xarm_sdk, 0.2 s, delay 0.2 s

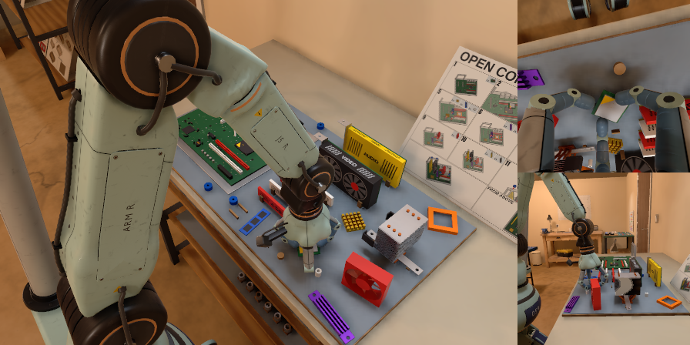R 323 -26 19, 11 0 -99, 65 75 7, 35, tips 0 -22 130, 25 12 132, -24 11 132. Base. Camera -29 -344 726, 42 56 -71, 78 -63 -4
arm.set_servo_cartesian([322.6, -25.9, 18.9, 176.0, 4.7, 138.8])
arm.set_gripper_position(211)
arm.move_thumb(0.0, -22.4, 130.0)
arm.move_index(25.0, 11.5, 132.4)
arm.move_middle(-24.5, 11.5, 132.0)
base.move(0.0, 0.0, 0.0)

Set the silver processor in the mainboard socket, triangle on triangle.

arm.set_servo_cartesian([325.1, -17.7, 50.3, 176.1, 4.5, 137.6])
arm.set_gripper_position(122)
arm.move_thumb(0.0, -22.7, 130.4)
arm.move_index(17.3, 10.0, 129.0)
arm.move_middle(-17.1, 10.2, 128.9)
base.move(-0.1, -0.1, 0.0)
